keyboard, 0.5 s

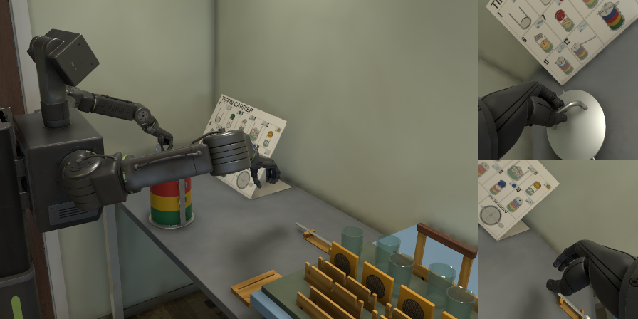R 86 660 1432, 16 98 13, 74 -20 64, 24, tips 13 21 104, 17 58 105, 4 58 105, -10 58 102, -23 60 92. L -282 764 1922, -1 100 0, -82 -1 -57, 0, tips 12 -33 105, 21 -46 106, 5 -44 106, -8 -34 56, -18 -33 50. Base. Camera 820, 1 38 93, 100 -2 0

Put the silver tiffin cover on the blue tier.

L> d13 r71 s79 e16 thumb 2 -12 -6 index -3 7 -4 middle 0 7 -3 ring 0 0 -3 little 1 0 -3
